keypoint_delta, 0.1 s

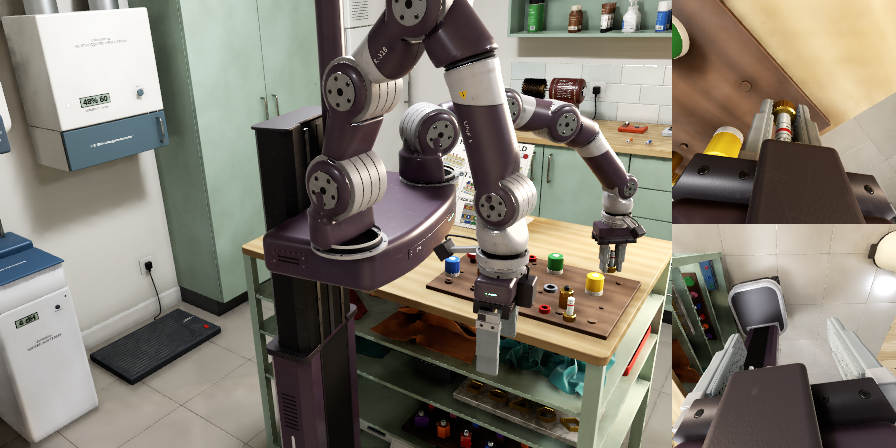R 205 490 726, 0 100 0, -48 0 -88, 94. L 676 710 1387, 1 100 0, 100 -1 -2, 26. Base. Camera 759, -2 37 93, 100 6 0

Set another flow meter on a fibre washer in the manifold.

R500500500499500500499500500 L501465500473500501525499500 B500500500
